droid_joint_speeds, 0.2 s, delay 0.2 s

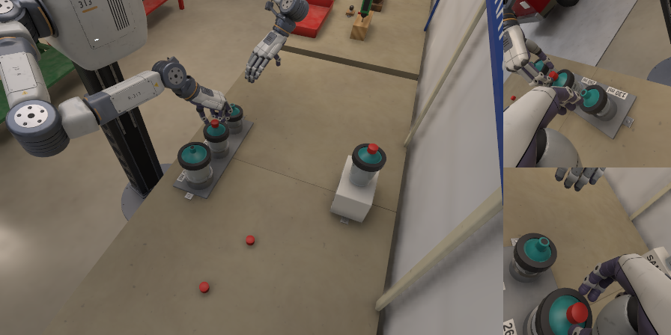R joints 75 24 -90 109 55 -57 35, 464 70 1058, 0 0 -100, 54 84 0, 37, tips 15 21 124, 24 73 125, 7 72 125, -10 41 60, -22 40 54. L joints 79 72 -86 96 123 -78 -85, 451 331 1093, 0 0 -100, 22 98 0, 96, tips 15 20 118, 21 -114 120, 4 -115 121, -12 -115 117, -28 -112 97. Torso joints 848. Base. Camera 1038 -412 1731, -41 47 -78, 76 65 -1

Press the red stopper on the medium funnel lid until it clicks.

[0.00, 0.00, 0.01, 0.00, 0.01, -0.01, 0.00, 0.64, 0.000, 0.000, 0.000, 0.001, -0.006, 0.001, 0.000, 0.000, 0.000, 0.000, -0.003, 0.008, -0.001, -0.003, 0.012, 0.00, 0.00, 0.00, 0.00, 0.00, 0.00, 0.00, 0.00, 0.000, 0.000, 0.000, 0.000, 0.000, 0.000, 0.000, 0.000, 0.000, 0.000, 0.000, 0.000, 0.000, 0.000, 0.000, 0.000, 0.000, 0.000, 0.00]
